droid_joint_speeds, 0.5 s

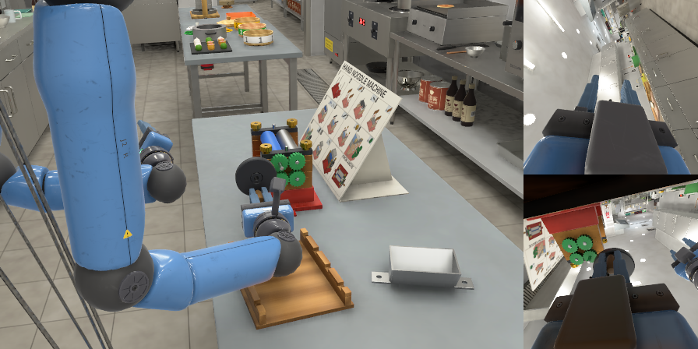R joints 4 -11 86 100 -57 72, 483 -59 93, 62 79 0, -79 62 0, 14. L joints -42 -8 97 -95 -108 -36, 395 216 191, 40 91 9, -49 30 -82, 42. Torso joints 731. Base. Camera -227 -733 600, 66 62 -42, 67 -74 -4

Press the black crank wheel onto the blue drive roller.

[0.15, 0.27, -0.28, -0.03, -0.13, -0.01, 1.00, 0.00, -0.01, 0.01, 0.00, 0.00, 0.00, 0.55, 0.000, 0.000, 0.000, 0.000]
